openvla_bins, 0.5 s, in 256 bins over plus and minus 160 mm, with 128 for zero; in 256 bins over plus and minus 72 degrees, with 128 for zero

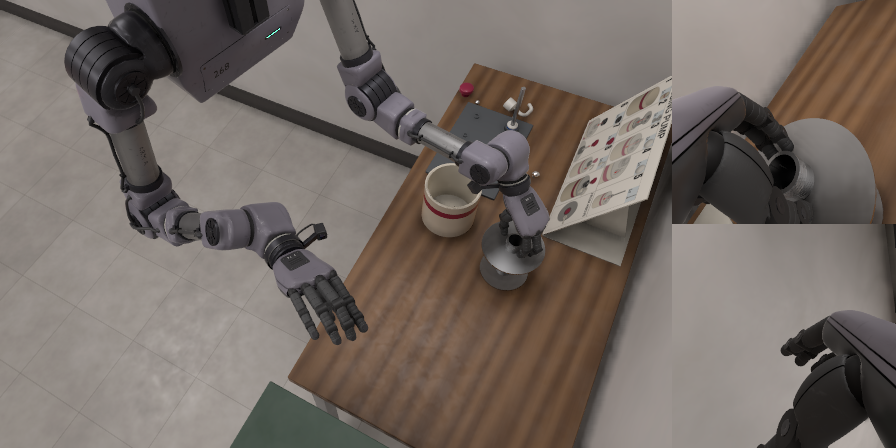R 9 153 818, 43 90 -4, 29 -18 -94, 96, tips 15 -12 123, 26 105 124, 5 106 125, -16 106 122, -40 102 103. L 398 38 1238, 6 52 85, -51 -72 48, 47, tips 15 -16 124, 23 -78 125, 5 -78 125, -11 -40 66, -27 -37 60. Base. Camera 1240, -7 -52 -85

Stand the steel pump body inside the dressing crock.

128 128 128 128 128 128 255 128 128 128 128 128 128 128 128 128 128 128 128 128 128 128 128 129 130 128 128 127 94 128 123 128 128 132 128 128 132 128 128 128 128 128 128 128 128 128 128
